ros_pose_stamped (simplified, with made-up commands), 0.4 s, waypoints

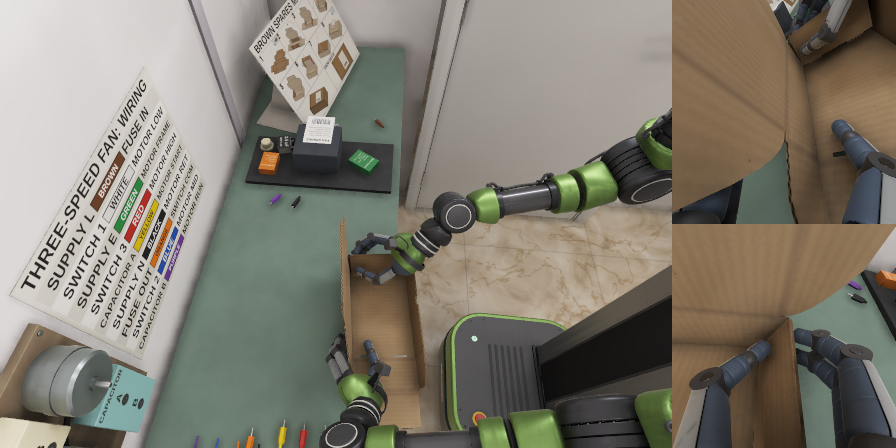R 579 -88 908, 85 -3 -52, 13 -96 27, 21, tips 0 -23 145, 12 17 145, -12 12 144. L 593 100 913, 36 -87 -34, -78 -8 -62, 49, tips 0 61 145, 12 -7 145, -12 -3 143. Base. Camera 559 306 1706, 9 -52 -85, -99 -12 -4
right_pose: {position: {x: 0.5786, y: -0.0882, z: 0.9082}, orientation: {x: 0.864, y: 0.122, z: 0.481, w: 0.086}}
right_gripper: {position: 0.0209}
right_thumb: {thumb_x: 0.0000, thumb_y: -0.0232, thumb_z: 0.1445}
right_index: {index_x: 0.0115, index_y: 0.0172, index_z: 0.1452}
right_middle: {middle_x: -0.0115, middle_y: 0.0124, middle_z: 0.1440}
left_pose: {position: {x: 0.5929, y: 0.0996, z: 0.9132}, orientation: {x: 0.479, y: -0.664, z: 0.559, w: 0.129}}
left_gripper: {position: 0.0488}
left_thumb: {thumb_x: 0.0000, thumb_y: 0.0611, thumb_z: 0.1448}
left_index: {index_x: 0.0115, index_y: -0.0069, index_z: 0.1445}
left_middle: {middle_x: -0.0115, middle_y: -0.0028, middle_z: 0.1432}
base: {forward: 0.0000, left: 0.0000, turn_left: 0.000}

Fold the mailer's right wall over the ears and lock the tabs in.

right_pose: {position: {x: 0.5788, y: -0.0853, z: 0.9008}, orientation: {x: 0.865, y: 0.121, z: 0.480, w: 0.081}}
right_gripper: {position: 0.0199}
right_thumb: {thumb_x: 0.0000, thumb_y: -0.0231, thumb_z: 0.1445}
right_index: {index_x: 0.0115, index_y: 0.0168, index_z: 0.1452}
right_middle: {middle_x: -0.0115, middle_y: 0.0122, middle_z: 0.1439}
left_pose: {position: {x: 0.5906, y: 0.0980, z: 0.8968}, orientation: {x: 0.467, y: -0.676, z: 0.561, w: 0.101}}
left_gripper: {position: 0.0730}
left_thumb: {thumb_x: 0.0000, thumb_y: 0.0861, thumb_z: 0.1362}
left_index: {index_x: 0.0115, index_y: -0.0052, index_z: 0.1438}
left_middle: {middle_x: -0.0115, middle_y: -0.0033, middle_z: 0.1438}
